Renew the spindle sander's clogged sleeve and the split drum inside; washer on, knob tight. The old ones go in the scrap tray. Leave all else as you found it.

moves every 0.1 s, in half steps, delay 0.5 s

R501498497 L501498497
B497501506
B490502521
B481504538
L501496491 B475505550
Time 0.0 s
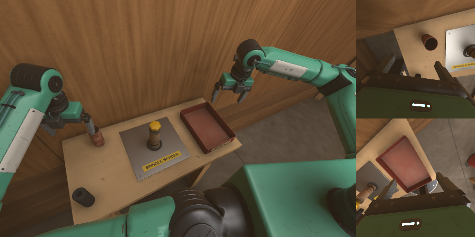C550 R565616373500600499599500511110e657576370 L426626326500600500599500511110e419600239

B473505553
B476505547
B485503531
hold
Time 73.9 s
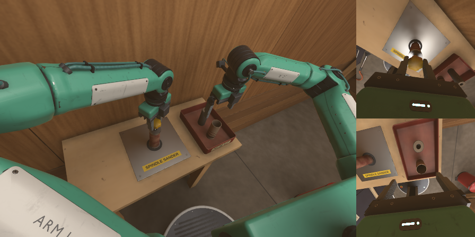C550 R553614355500600500588500548110e643578368 L492624340500600500554500584038e440539270

L502510499
L502510499
L502508499500506500500
L503504501500542500500
L503506501502580499500e486530509
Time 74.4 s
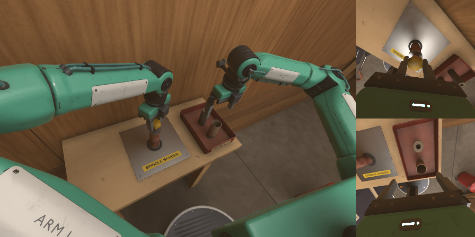C550 R553614355500600500588500548110e643578368 L491625340500600500554500584038e439539270

L503506501502600499500
L503506501500604500500
L504504501502606499500e486532509
L504504501502606499500
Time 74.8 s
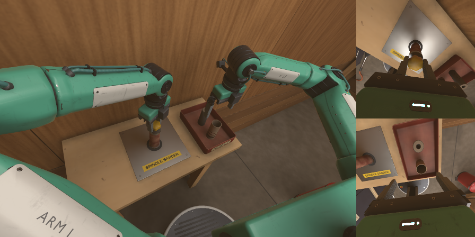C550 R553614355500600500588500548110e643578368 L491627340500600500555500583038e439540271

L504504501502604499500
L504504501502604499500e488530508
L504504501502606499500
L504504499502606499500
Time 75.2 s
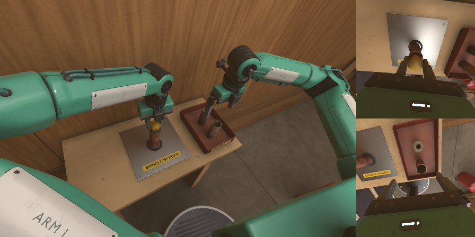C550 R553614355500600500588500548110e643578368 L492627340500600500591500541038e437544272

L504504499502604499500e501504504
L504504499502604499500
L503504497502606499500
L503504497502606499500e503498501
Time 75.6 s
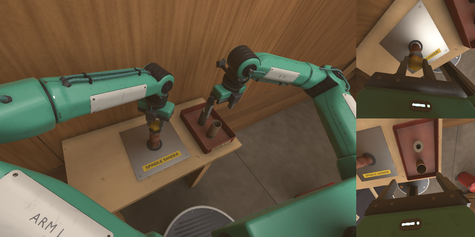C550 R553614355500600500588500548110e643578368 L492627340499600500590500457038e434550273

L503504497500604500500
L503502497502604499500
L503502497501606497500e498506501
L501500497500606500500
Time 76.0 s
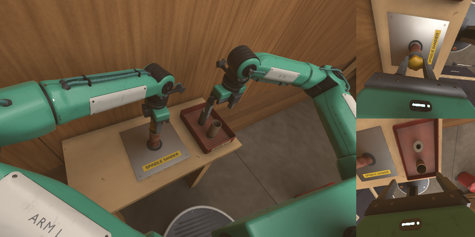C550 R553614355500600500588500548110e643578368 L492627340499600500535500406038e433551273

L501498497500606500500
L501498497500604500500e496508499
L499496498500604500500e504492499
L499496498500604500500
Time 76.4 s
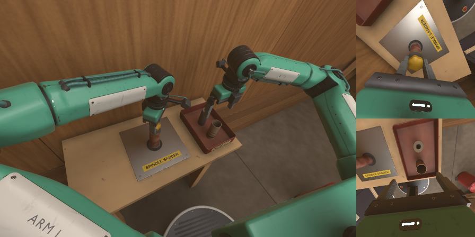C550 R553614355500600500588500548110e643578368 L492627339499600500460500408038e433552272

L499494498500604500500
L499492498500596500500
L499492498500562500500
hold
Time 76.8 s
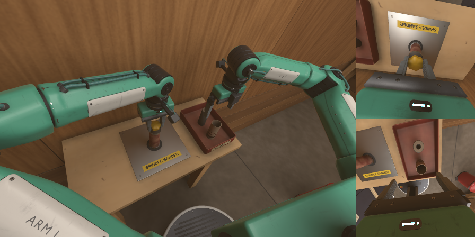C550 R553614355500600500588500548110e643578368 L492627339499600500407499463038e433552272

hold
hold
L501492497500500500513
hold
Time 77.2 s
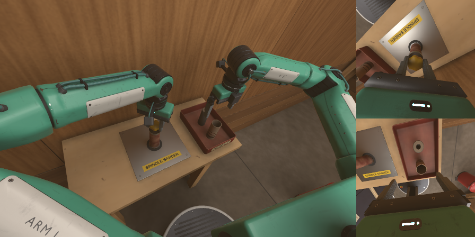C550 R553614355500600500588500548110e643578368 L492627339500600500404500529038e432553271

hold
hold
L502500499500474500500
L502502499500430500500
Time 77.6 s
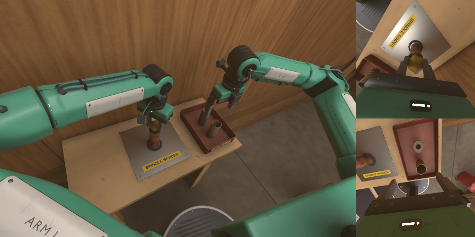C550 R553614355500600500588500548110e643578368 L492627339500600500411500546038e432554271

L504500499500400500500e508486504
L504498499500392500500
L502500499500390500500
L502500499500388500500
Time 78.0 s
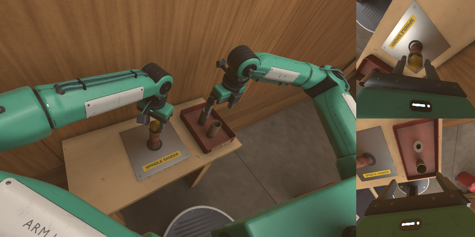C550 R553614355500600500588500548110e643578368 L491626339500600500411500546051e432553271

L502498499500388500500e511480503
L502498499500390500500
L501500497500390500500
L502500499500390500500
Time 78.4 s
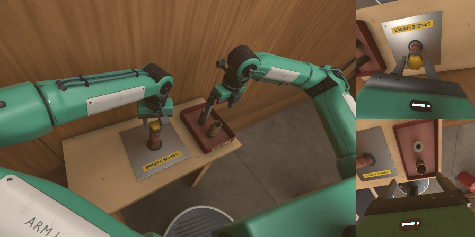C550 R553614355500600500588500548110e643578368 L492627339500600500403500474051e433550271

L504498499500390500500
L502498499500388500500e512486504
L501498497500388500500e502502506
L499500498500390500500
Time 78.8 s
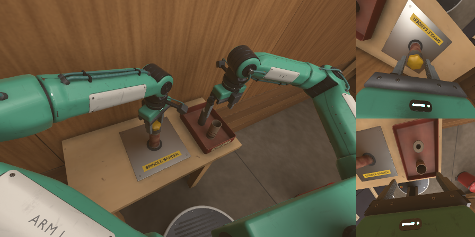C550 R553614355500600500588500548110e643578368 L492627339500600500445500417051e436545271

L502500499499390498500e502502506
L504498499500390500500e500506506
L502500499500388500500e496512506
L502498499500388500500
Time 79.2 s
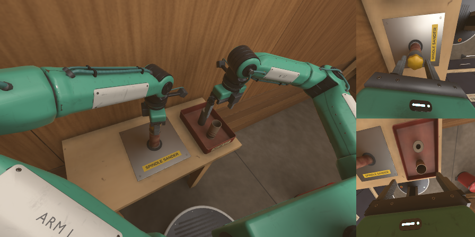C550 R553614355500600500588500548110e643578368 L492627339500600500534501406051e439539270

L501498497499390498500e502502506
L502498499500390500500e500502506
L501500497500388500500e496510506
L502498499500390500500e502504506
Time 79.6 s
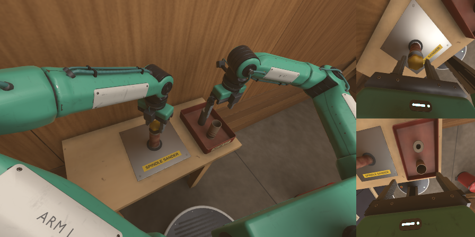C550 R553614355500600500588500548110e643578368 L492627340500600500592501461051e440539271

L502500499500390500500e497508505
L502498499500388500500e502502506
L501500497500388500500e501500504
L502500499500390500500e499502504
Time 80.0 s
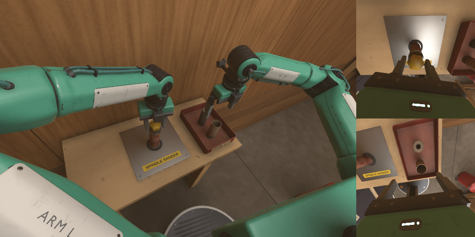C550 R553614355500600500588500548110e643578368 L492628340500600500591500541051e440539271

L502500499500390500500
L502498499500390500500e518476503
L504498499500410500460
L503498497500448500460
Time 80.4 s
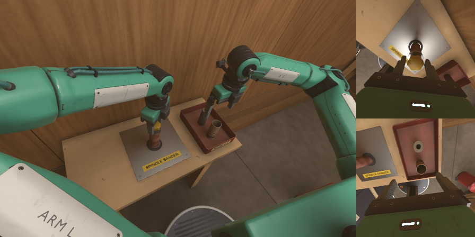C550 R553614355500600500588500548110e643578368 L492628340500600500541500591051e440540271

L501498497500480500460
L501498497500496500490
L501498497500500500490
L501498497500500500490
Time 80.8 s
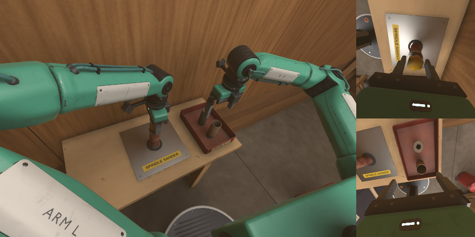C550 R553614355500600500588500548110e643578368 L492628340500600500454500589051e442537271

hold
hold
hold
hold
hold
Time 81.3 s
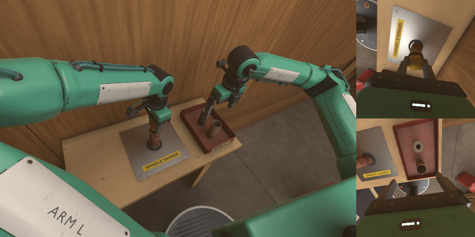C550 R553614355500600500588500548110e643578368 L492628340500600500441500581038e443535271

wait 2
L501498496500544500500
L499498496500588500500
L499498498500606500500e474538504
L499498498502610499500
L499498498502610499500
L499498498502608499500e482532504
L499498498502608499500
L500498500502608499500e485532505
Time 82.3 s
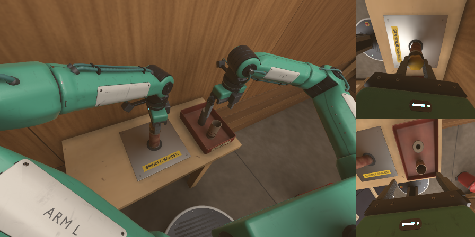C550 R553614355500600500588500548110e643578368 L492628340500600500468500595038e441537271

L500498500502608499500
L500498500502608499500
L500498500502608499500e487528504
L500498500502606499500
